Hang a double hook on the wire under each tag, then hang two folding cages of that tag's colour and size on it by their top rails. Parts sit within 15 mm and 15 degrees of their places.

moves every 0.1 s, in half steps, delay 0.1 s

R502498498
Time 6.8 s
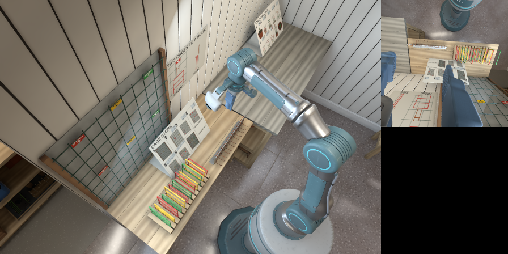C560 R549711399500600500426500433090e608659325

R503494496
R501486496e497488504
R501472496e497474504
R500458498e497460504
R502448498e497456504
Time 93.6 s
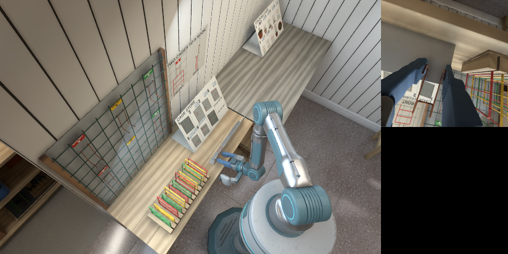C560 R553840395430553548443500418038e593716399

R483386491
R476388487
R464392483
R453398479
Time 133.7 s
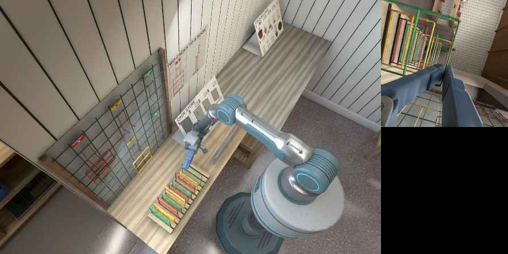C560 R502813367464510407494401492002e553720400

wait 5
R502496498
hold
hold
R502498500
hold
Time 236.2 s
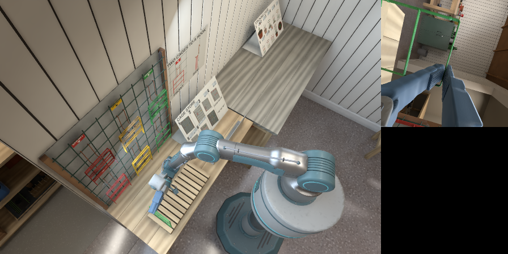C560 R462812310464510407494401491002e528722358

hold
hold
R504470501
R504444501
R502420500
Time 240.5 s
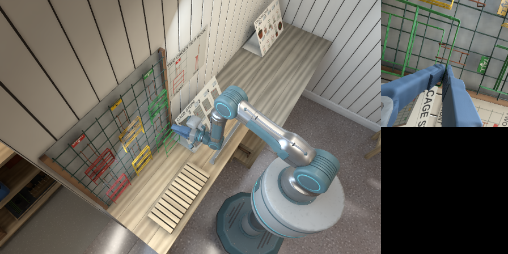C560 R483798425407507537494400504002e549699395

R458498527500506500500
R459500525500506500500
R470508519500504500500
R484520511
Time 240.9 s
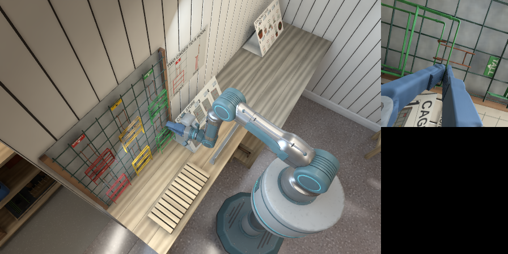C560 R475799430409507540495400504002e547701393

R495526503
R500524500
R495514503
R488506508
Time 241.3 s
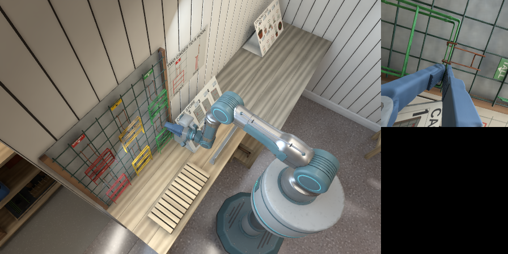C560 R473804431409507540494400504002e547706393

hold
hold
hold
hold
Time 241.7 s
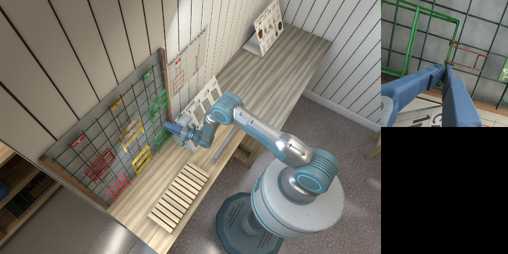C560 R472804432409507540494400504002e547707393

hold
R500496500500500500511
hold
R502494498
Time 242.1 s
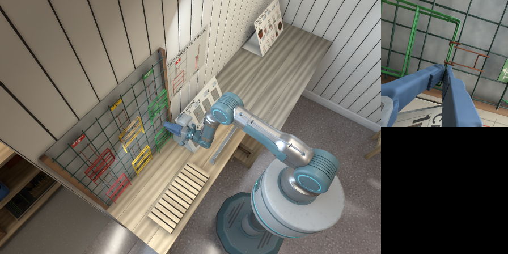C560 R472804432409507540494400504016e547707393

R502494498
R502494498
hold
hold
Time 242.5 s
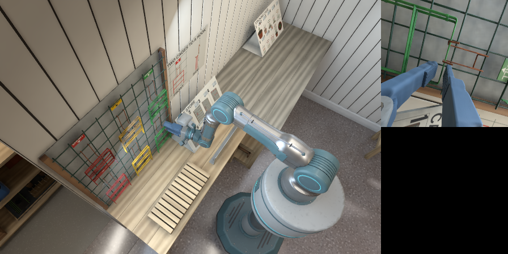C560 R472803432409507540494400504017e547706393

hold
hold
hold
hold
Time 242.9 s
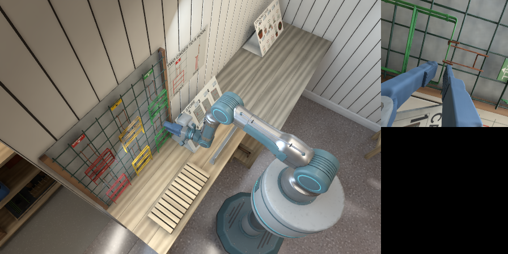C560 R472803432409507540494400504017e547706393

hold
hold
hold
hold
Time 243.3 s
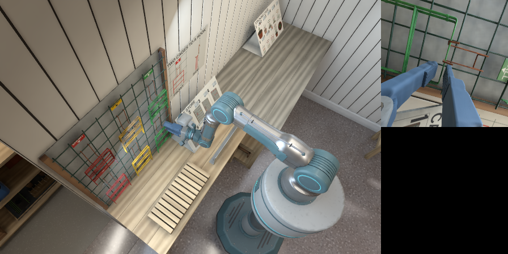C560 R472803432409507540494400504017e547706393

hold
hold
R521488484
R542478469
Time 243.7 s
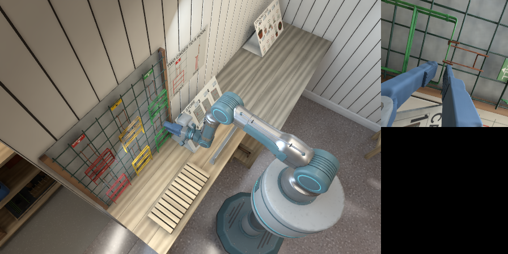C560 R473803431409507540494400504017e547705393

R558458460
R558444462500502502521
R557446468496506501500
R555462476492512501500
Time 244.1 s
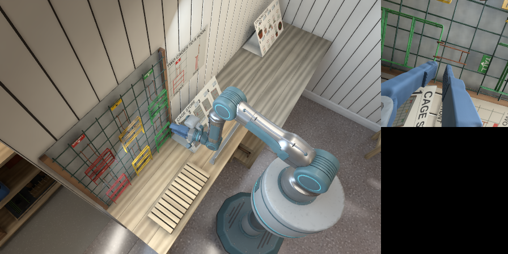C560 R485794424410507542494400505018e548695392

R551484487486522499500
R547502497484530499500
R544514502484536501500
R548520505483540503500
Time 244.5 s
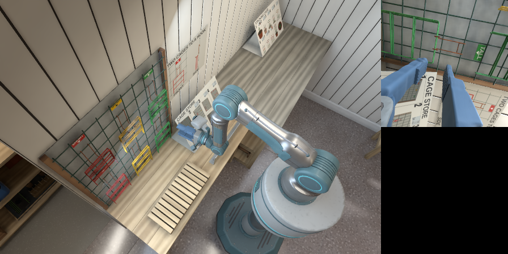C560 R494794423419513556496402517038e545691387

R550522503485540505500
R552522504487540506500
R552522506491542506500
R552522506492542509500
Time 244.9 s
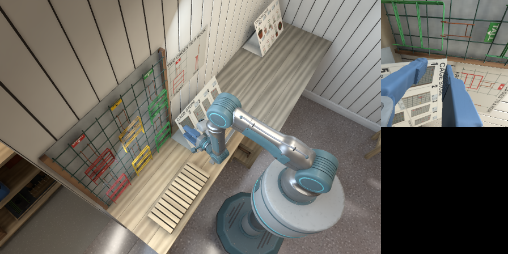C560 R504799424436517575505404526038e539694379

R552522504496542511500
R552520504497542514500
R553520502499542516500
R550518503501540516500
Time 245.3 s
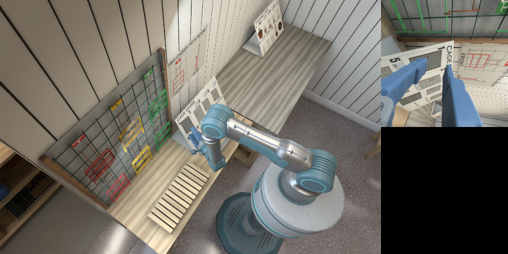C560 R514803425457514589521406525038e534700370

R551518501503538519500
R548516503504538521500
R547516500504538521500
R544516502506538521500
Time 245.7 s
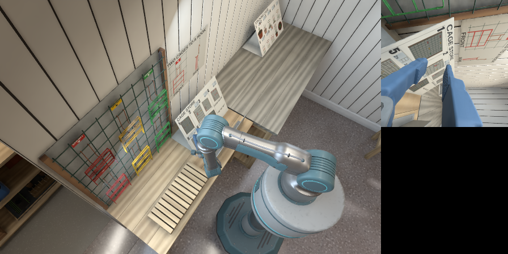C560 R523807425479508597539409515038e530708364

R543514500506536523500
R543514500508534524500
R539512499508532524500
R538514501508532524500
